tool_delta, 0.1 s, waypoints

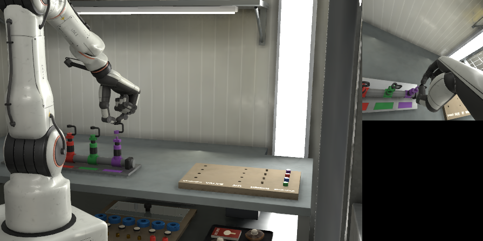R -210 311 1547, 0 100 0, 64 0 76, 0, tips 24 50 155, 27 80 157, 9 64 89, -14 61 79, -31 60 72. Base. Camera 472, 0 19 98, 100 -1 0

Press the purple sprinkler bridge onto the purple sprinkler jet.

R500500506500500500499t502511495i501491495m500499500r500500500l501500501 B500500500
